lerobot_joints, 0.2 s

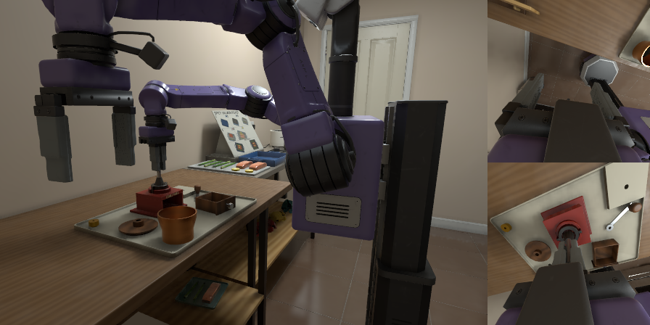R joints 116 -1 69 55 89 108 -147, 565 29 143, -1 0 -100, -29 -96 0, 11. L joints 160 -17 -63 106 55 -97 -37, 328 487 250, 0 0 -100, 0 -100 0, 94. Torso joints 669. Base. Camera 20 779 324, 33 -92 -18, -94 -34 1
{"right_j1.pos": 116.1, "right_j2.pos": -1.0, "right_j3.pos": 68.7, "right_j4.pos": 54.7, "right_j5.pos": 89.3, "right_j6.pos": 108.3, "right_j7.pos": -147.5, "right_grip.pos": 12, "left_j1.pos": 160.2, "left_j2.pos": -17.1, "left_j3.pos": -63.1, "left_j4.pos": 106.3, "left_j5.pos": 55.0, "left_j6.pos": -96.6, "left_j7.pos": -36.6, "left_grip.pos": 100, "t1.pos": 668.8, "forward.pos": 0.0, "left.pos": 0.0, "turn_left.pos": 0.0}

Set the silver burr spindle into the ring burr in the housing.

{"right_j1.pos": 115.7, "right_j2.pos": -0.8, "right_j3.pos": 68.7, "right_j4.pos": 55.1, "right_j5.pos": 89.2, "right_j6.pos": 107.7, "right_j7.pos": -147.0, "right_grip.pos": 0, "left_j1.pos": 160.2, "left_j2.pos": -17.0, "left_j3.pos": -63.1, "left_j4.pos": 106.3, "left_j5.pos": 55.0, "left_j6.pos": -96.6, "left_j7.pos": -36.7, "left_grip.pos": 100, "t1.pos": 668.9, "forward.pos": 0.2, "left.pos": 0.0, "turn_left.pos": 0.0}
